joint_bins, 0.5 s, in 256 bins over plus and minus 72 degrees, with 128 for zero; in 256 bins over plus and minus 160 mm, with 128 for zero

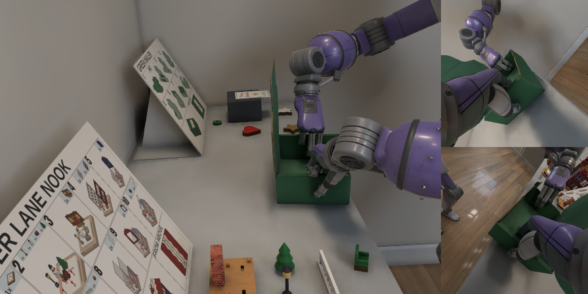R joints 78 42 -64 91 79 -69 -50, 498 -139 810, 6 -20 -98, 3 98 -20, 4, tips 17 40 124, 23 61 124, 6 59 123, -11 43 54. L joints 62 35 -41 87 88 -62 -83, 528 82 817, 32 -23 -92, 16 97 -18, 10, tips 15 -38 123, 23 -63 124, 7 -63 123, -10 -40 61. Torso joints 421. Base. Camera 707 864 1273, 2 -92 -40, -100 1 -7

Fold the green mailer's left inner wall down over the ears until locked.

128 128 128 128 128 128 128 0 128 128 128 128 128 128 128 128 128 128 128 128 127 128 129 128 129 128 127 0 128 128 128 129 127 129 128 127 129 128 126 125 128 128 128 128
